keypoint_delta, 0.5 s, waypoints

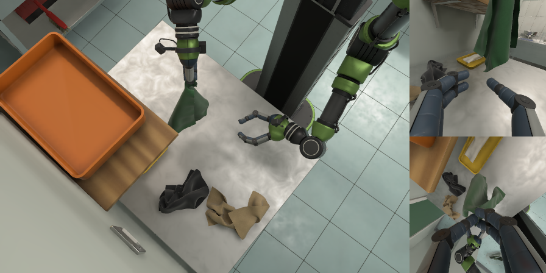R -45 931 450, 1 97 -24, -5 24 97, 0, tips 0 -8 145, 12 3 147, -12 3 146. L 124 1156 371, -97 25 5, 5 0 100, 31, tips 0 25 146, 12 -23 147, -12 -23 146. Base. Camera 2141, 0 96 28, 100 0 0

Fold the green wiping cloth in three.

R500500500500499495499501504t500525485i500479488m500482489 L414504511498494505498494496t500500500i500500500m500500500 B500500500
